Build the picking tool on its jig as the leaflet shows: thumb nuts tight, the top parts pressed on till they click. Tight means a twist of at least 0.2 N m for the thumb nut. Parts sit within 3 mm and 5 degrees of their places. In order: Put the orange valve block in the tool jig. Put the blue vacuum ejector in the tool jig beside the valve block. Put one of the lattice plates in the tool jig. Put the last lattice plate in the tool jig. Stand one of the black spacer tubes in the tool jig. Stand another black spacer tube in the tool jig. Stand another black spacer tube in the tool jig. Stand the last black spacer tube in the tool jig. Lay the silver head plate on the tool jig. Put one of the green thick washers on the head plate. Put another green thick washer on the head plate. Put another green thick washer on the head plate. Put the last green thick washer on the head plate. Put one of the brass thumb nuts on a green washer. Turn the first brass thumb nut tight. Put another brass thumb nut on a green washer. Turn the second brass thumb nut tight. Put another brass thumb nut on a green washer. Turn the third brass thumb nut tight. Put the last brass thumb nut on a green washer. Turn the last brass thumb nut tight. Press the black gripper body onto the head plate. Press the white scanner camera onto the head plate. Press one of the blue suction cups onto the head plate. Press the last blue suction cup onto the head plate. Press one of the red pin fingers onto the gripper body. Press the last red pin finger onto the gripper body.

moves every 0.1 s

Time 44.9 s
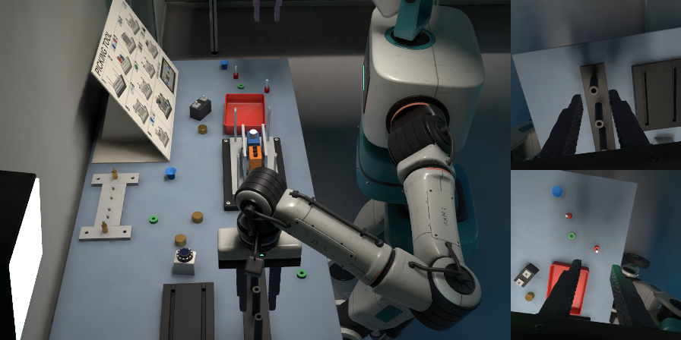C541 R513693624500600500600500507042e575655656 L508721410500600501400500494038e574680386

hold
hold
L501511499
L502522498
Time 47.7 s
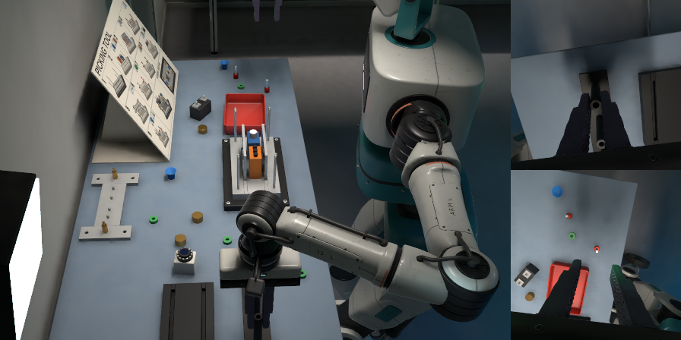C541 R513694624500600500600500507042e575655656 L508732409500600500400500494015e579673386

Re500499499 Le501492500
Le501490501
Le501490501
hold
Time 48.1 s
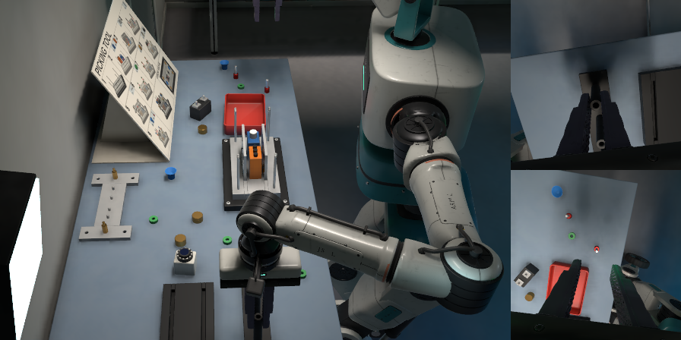C541 R513693624500600500600500507042e575654656 L508732409500600500400500494015e580668386

Le501491501
Re498504500 Le501487501
Le502488501
Le501489501
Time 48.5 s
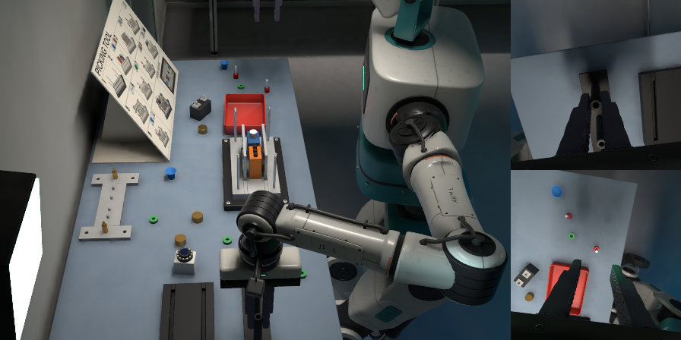C541 R513694624500600500600500507042e575655656 L508732409500600500400500494015e580664386

Le500486502
Le500483503
Le500484503
Le499484503
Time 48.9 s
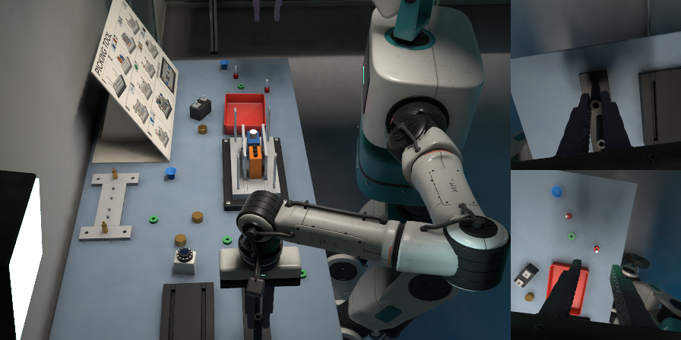C541 R513693624500600500600500507042e575655656 L508732409500600500400500494015e580657387

L500496500e499483504
L500481500e502488503
L500465502e503494502
L501455509e500493502
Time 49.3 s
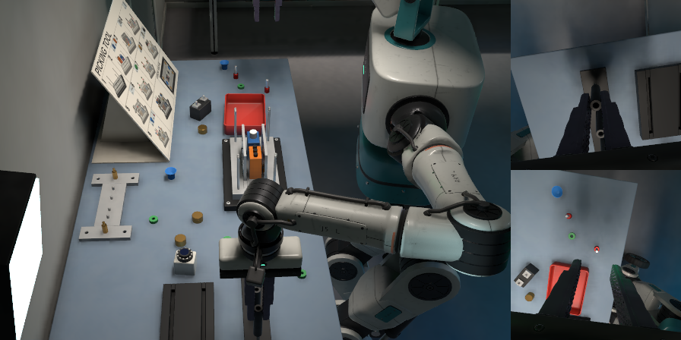C541 R513694624500600500600500507042e575655656 L508724410500600500400500494015e581652389

L502454518e495496501
L503459529e487504499
L504465537e484496502
L504471542e485478508
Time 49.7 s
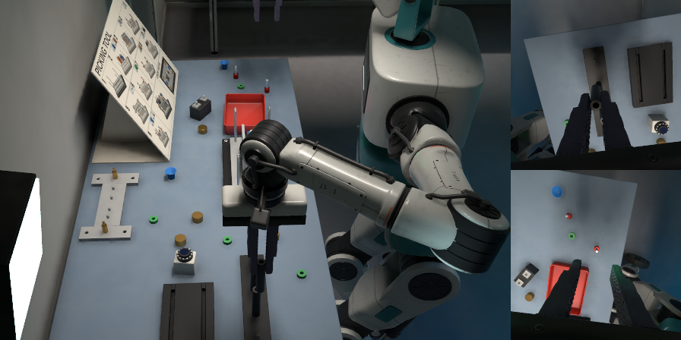C541 R513694624500600500600500507042e575655656 L509705421499600499400499494015e576650389

L504476546e487467513
L504479549e488463517
L504483550e489462521
L505486551e486467522
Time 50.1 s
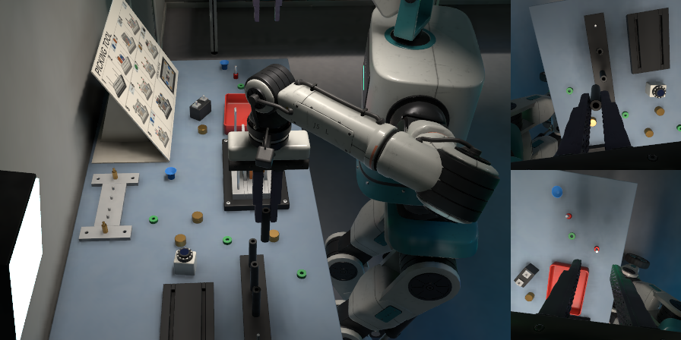C541 R513694624500600500600500507042e575655656 L511695442500600499400500494015e571633397

L505488552e485470524
L505491552
L505493553e481475527
L504495553e473485524
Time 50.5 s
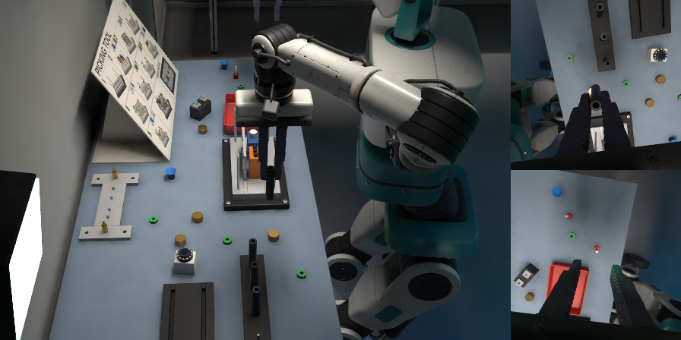C541 R513693624500600500600500507042e575655656 L514691465500600499400500494015e563619410

L504497552e468491523
L504498553e465494524
L504500553e463497527
L504504553e462500530
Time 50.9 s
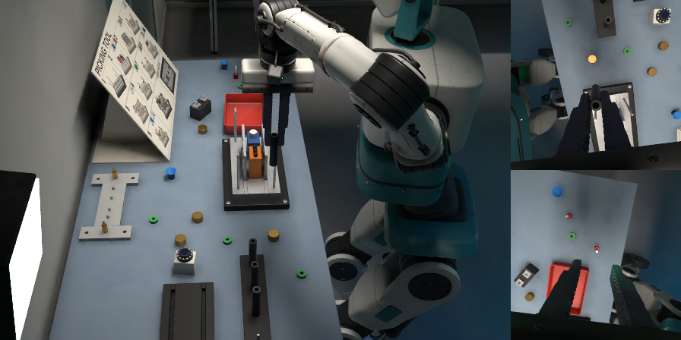C541 R513693624500600500600500507042e575655656 L515690486500600499400500494015e548615422

L504508549e461505530
L503511537e459518521
L502514525501500500500e453536511
L500511514e463534505
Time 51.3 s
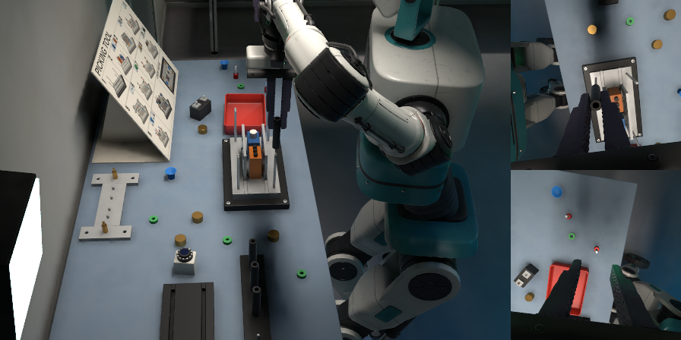C541 R513694624500600500600500507042e575655656 L517693504500600499400500494015e529623432

Le484517501
L500500501
hold
hold
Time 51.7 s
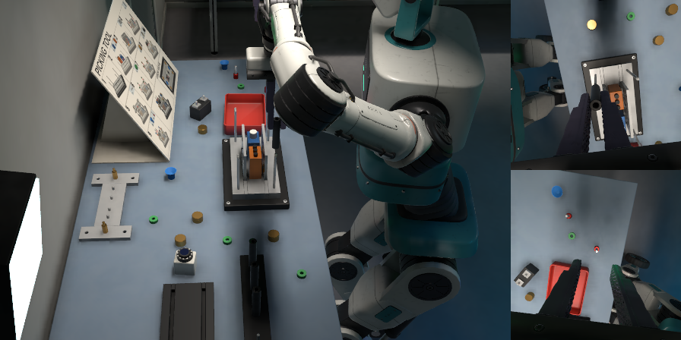C541 R513693624500600500600500507042e575655656 L517695507500600500400500494015e525628432

L500506500
L501514501
L501518501
L501517500
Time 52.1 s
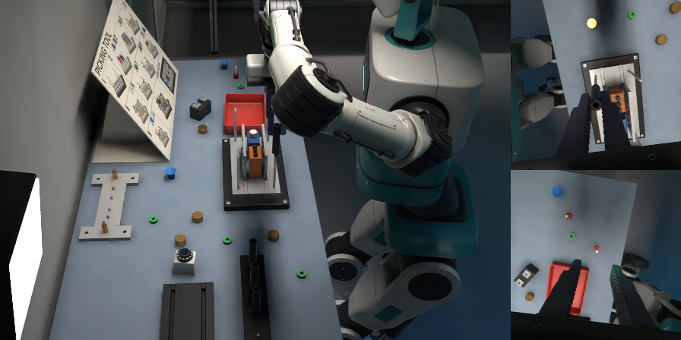C541 R513693624500600500600500507042e575655656 L517700507500600500400500494015e524629433

L500524500
L500534500e489515500
L500540500e485522500
L500541500501500500500e484525500
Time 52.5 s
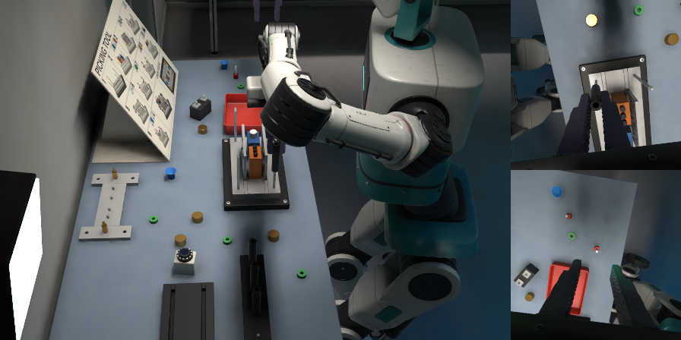C541 R513694624500600500600500507042e575655656 L517714507500600499400500494015e520635433

L500534500e487522500
L500523500e491518501
L500512500e495511500
L500504500e498504500
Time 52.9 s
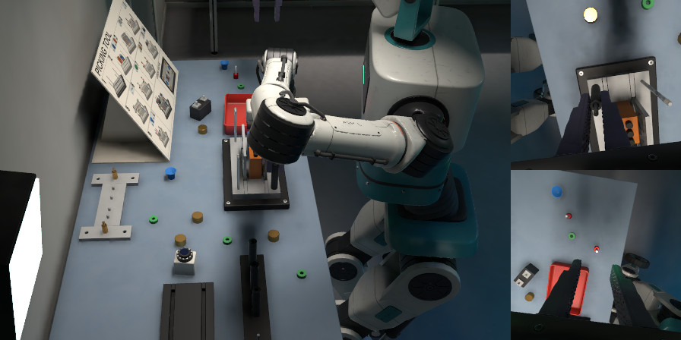C541 R513694624500600500600500507042e575655656 L518725507500600500400500494015e515643433

hold
hold
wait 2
L498500498
L496499495
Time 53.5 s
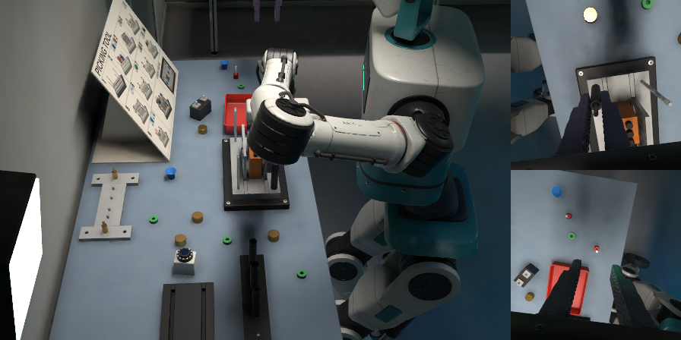C541 R513694624500600500600500507042e575655656 L517725507500600500400500494015e515643433

L493498492500499500500
L488497486499498501500e508495490
L482494479e512492486
L476492473498497502500e514492482
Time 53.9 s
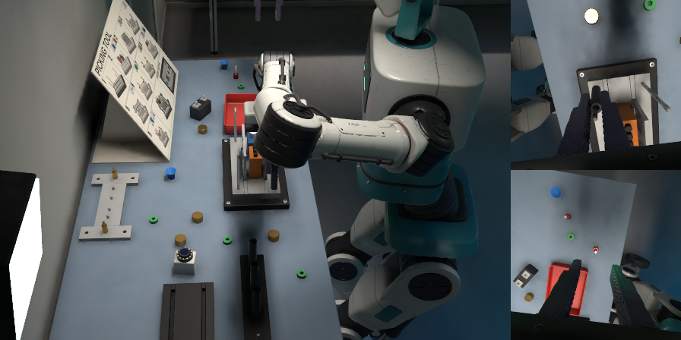C541 R514694625500600500600500507042e575655656 L517725505503600503400503494014e518642429

L467489465497495503500e517491479
L467486467499494502500e520491479
R500500501 L504502506500501500500e497501504
L516506521
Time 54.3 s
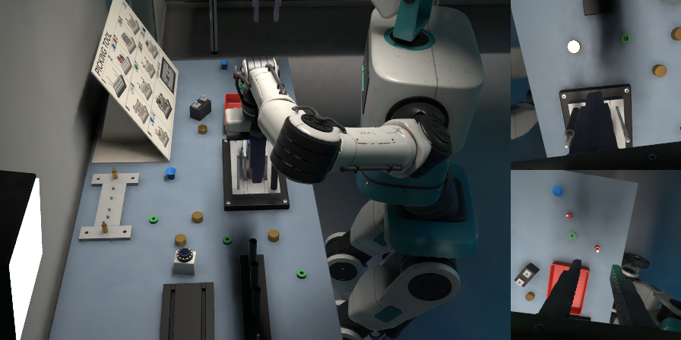C541 R512694624500600500600500507042e574655656 L507721493500600502401500488000e522641422

R500500502 L506503510
hold
L500500499
R500500500 L500500499500500500530
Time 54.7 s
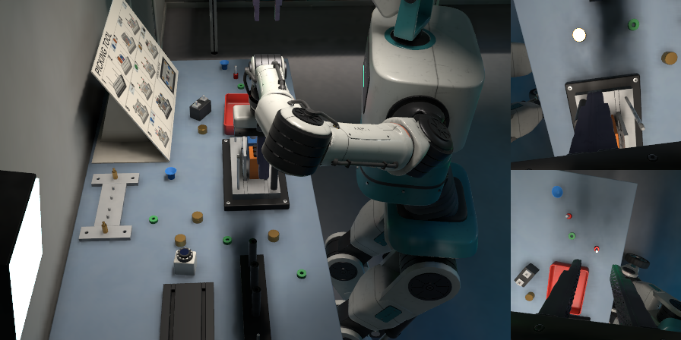C541 R513693624500600500600500507042e575655656 L511723499500600502400500492000e521641424

hold
hold
hold
hold
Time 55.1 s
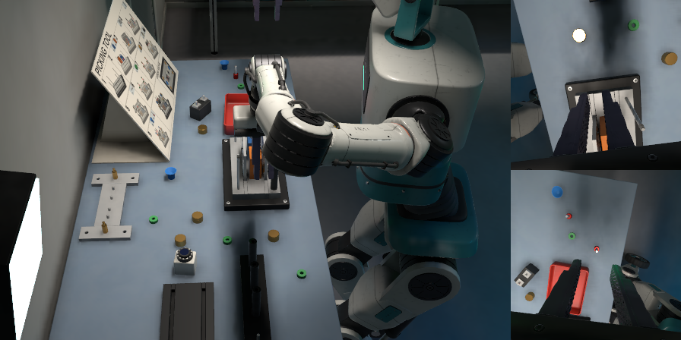C541 R513693624500600500600500507042e575655656 L511723499500600502400500492029e521641424

hold
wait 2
L500497499
L500485494e510488495
L500472487e518483490
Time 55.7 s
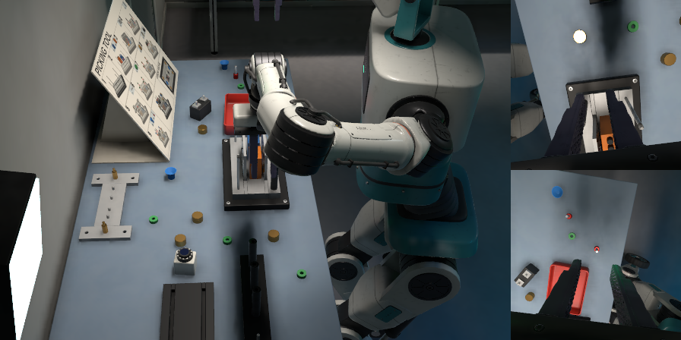C541 R513693624500600500600500507042e575655656 L511720498500600502400500492030e523639423

L499467475499500500500
L498468464498500500500
R500500499 L498471459
L498475458
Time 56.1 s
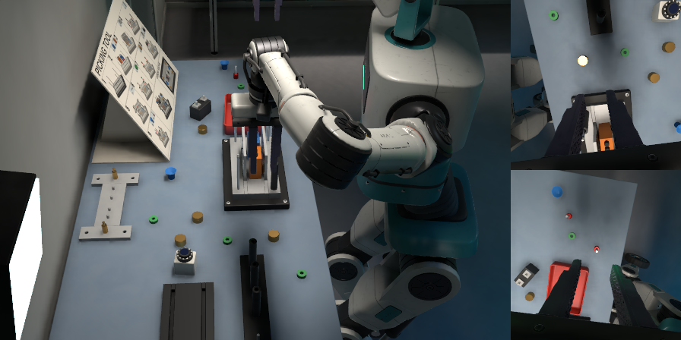C541 R513693624500600500600500507042e575655656 L510706483499600501400499492030e535637411

L498484463
L499493472e513514483
L499498485
L499500495
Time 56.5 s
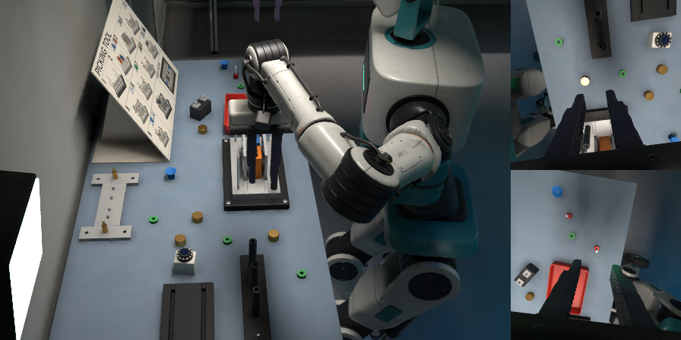C541 R513693624500600500600500507042e575655656 L510701471499600501400500492030e542642403

hold
L500500500
hold
L500500499
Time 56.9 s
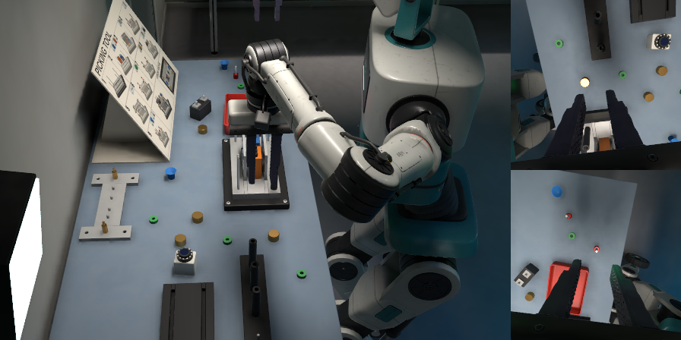C541 R513693624500600500600500507042e575655656 L510701471499600500400499492030e542642403

L499499498
L499499495499499500500
L498499493e505498498
L497498491499499501500e509496496
